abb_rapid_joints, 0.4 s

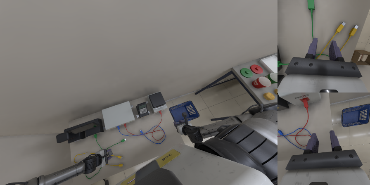R joints -26 67 -63 131 -29 -64 103, 96 -315 161, 42 -7 -91, -16 -99 0, 36. L joints 53 54 -138 110 9 -17 9, 156 265 79, -8 -41 -91, -98 20 0, 37. Torso joints 653. Camera 209 -26 926, 32 -17 -93, -47 -88 0
T_ROB_R: MoveAbsJ [-25.8,67.4,-63.2,131.0,-29.2,-63.9,102.7], vmax, fine, tool0;
T_ROB_R: g_MoveTo 35.7;
T_ROB_L: MoveAbsJ [52.9,54.1,-138.2,109.8,8.8,-17.0,8.6], vmax, fine, tool0;
T_ROB_L: g_MoveTo 36.7;
Set_torso [652.5];

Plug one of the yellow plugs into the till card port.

T_ROB_R: MoveAbsJ [-25.8,67.5,-63.2,131.1,-29.2,-63.9,102.7], vmax, fine, tool0;
T_ROB_L: MoveAbsJ [54.8,48.4,-143.7,110.1,18.2,-18.8,-11.2], vmax, fine, tool0;
